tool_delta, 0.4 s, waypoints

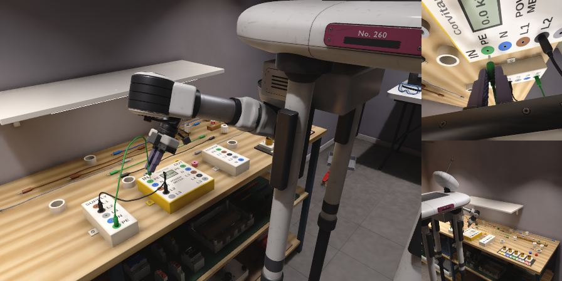R -203 512 857, -42 81 -42, 69 -1 -72, 11. Base. Camera 611, 0 43 90, 100 0 0

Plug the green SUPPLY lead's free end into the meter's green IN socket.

R501499503500500500489 B500500500
